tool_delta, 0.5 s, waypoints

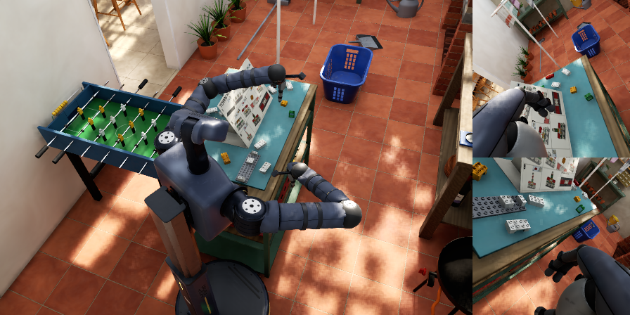R 153 1438 1084, 0 100 1, -4 -1 100, 44, tips 15 17 124, 24 77 126, 6 76 125, -10 40 66, -21 39 59. L 120 1164 1376, -1 100 3, -12 3 -99, 73, tips 15 -4 125, 23 -91 125, 7 -91 126, -10 -40 66, -22 -39 60. Base. Camera 2437, -5 76 65, 100 7 0

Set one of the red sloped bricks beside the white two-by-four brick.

R500500500500500500501t500500500i500500500m500500500r500500500l500500500 L331439525499501539503t500502500i500499500m500499500r500500499l500500500 B500500500
